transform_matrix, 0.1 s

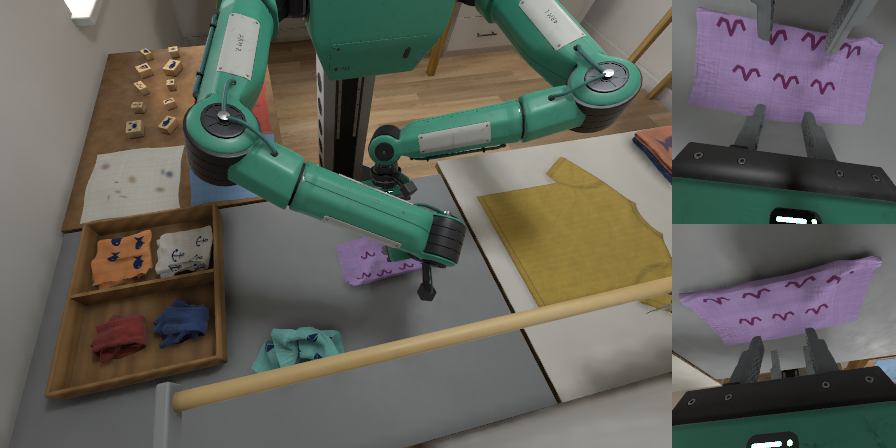R 542 -47 81, -42 -1 -91, 0 -100 1, 50. L 458 -48 48, 42 -1 -91, 0 -100 1, 44. Base. Camera 826 -283 719, -50 15 -85, 24 97 3
right matrix: 0.908 0.000 -0.418 0.542 -0.003 -1.000 -0.008 -0.047 -0.418 0.009 -0.908 0.081; gripper: 0.050
left matrix: 0.910 0.001 0.415 0.458 0.006 -1.000 -0.010 -0.048 0.415 0.012 -0.910 0.048; gripper: 0.044
base: 0.000 0.000 0.000

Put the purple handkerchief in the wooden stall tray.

right matrix: 0.908 -0.001 -0.418 0.542 -0.004 -1.000 -0.007 -0.047 -0.418 0.009 -0.908 0.080
left matrix: 0.910 0.002 0.415 0.460 0.007 -1.000 -0.010 -0.047 0.415 0.012 -0.910 0.038
